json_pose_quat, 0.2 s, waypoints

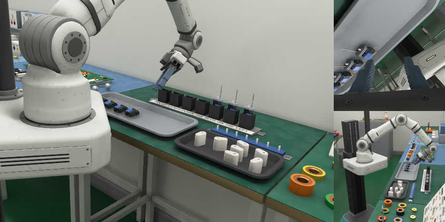R 378 321 915, -60 -43 -67, 9 -88 47, 47. Base. Camera 97 -739 1212, 27 90 -33, 96 -26 7
{"arm": {"position": [0.378, 0.321, 0.915], "rotation": [0.246, 0.914, -0.038, -0.320], "gripper": 0.047}, "base": [0.000, 0.000, 0.000]}

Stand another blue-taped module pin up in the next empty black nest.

{"arm": {"position": [0.341, 0.330, 0.887], "rotation": [0.173, 0.896, 0.157, -0.379]}}
